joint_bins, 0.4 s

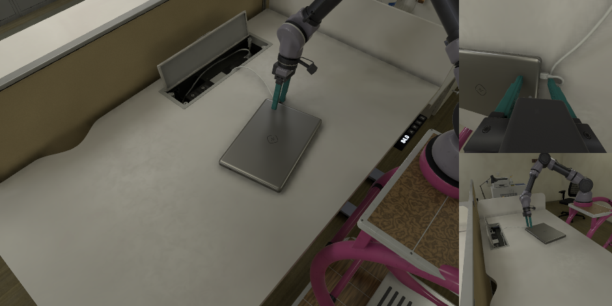R joints 29 56 29 103 -30 37 -12, 775 -112 26, -4 24 -97, 18 -95 -24, 53. Camera 267 672 922, 43 -45 -79, -74 -68 -2

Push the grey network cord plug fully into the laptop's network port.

133 131 133 126 130 131 123 134
